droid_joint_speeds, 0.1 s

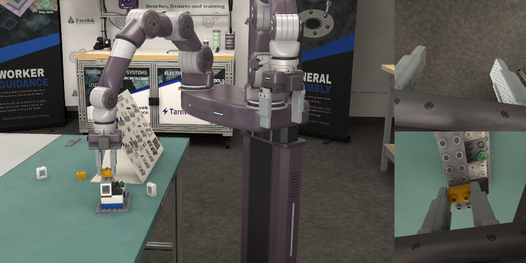R joints -18 42 32 73 0 32 -41, 485 -49 878, 1 0 -100, -86 51 -1, 30. L joints 55 -7 24 118 0 45 33, 219 419 1089, 0 0 -100, -100 2 0, 94. Torso joints 757. Base. Camera 1060 1276 1360, -55 -80 -25, -82 57 0

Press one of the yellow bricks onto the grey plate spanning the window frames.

[0.01, 0.07, 0.01, -0.04, 0.00, -0.04, -0.01, 0.78, -0.01, 0.00, 0.00, 0.00, 0.00, 0.00, 0.01, 0.00, 0.000, 0.000, 0.000, 0.00]
